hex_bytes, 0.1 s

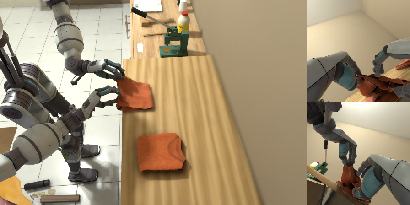R -191 878 703, 85 33 41, 28 -95 17, 44, tips 22 26 153, 30 90 155, 6 91 154. L -170 829 788, 86 48 -19, -46 88 11, 0, tips 22 -52 151, 29 -71 154, 6 -70 153. Base. Camera 922, 0 80 60, 100 0 0

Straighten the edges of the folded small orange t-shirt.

7FD809809800800800A227FF80F8008007F28008007F0803800800800800800800FFF800800800800800800800800800800800800
